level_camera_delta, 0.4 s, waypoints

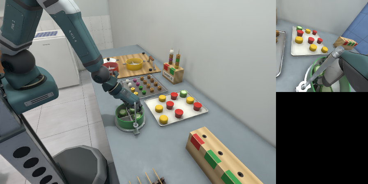R -36 483 532, 8 97 21, 90 2 -43, 26, tips 15 18 124, 15 76 125, 6 43 74. Base. Camera 1382, -1 58 81, 100 2 0

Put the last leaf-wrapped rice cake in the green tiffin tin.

R503481501500500500504t500497500i500502500m500500500 B500500500
